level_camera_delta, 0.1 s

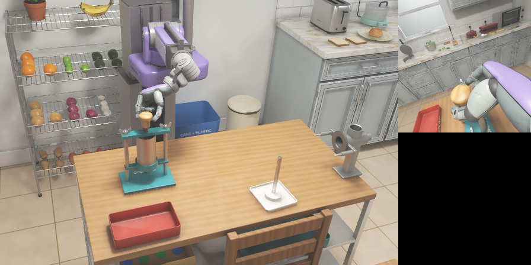R -148 761 1236, -15 60 -78, -98 1 19, 27, tips 15 12 122, 15 72 123, 7 37 87, -9 32 78, -18 32 70. Base. Camera 1039, 3 55 83, 100 -5 0

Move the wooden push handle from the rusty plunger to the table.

R500500500500500500481t501518497i502485497m500498496r500499496l501499496 B500500500
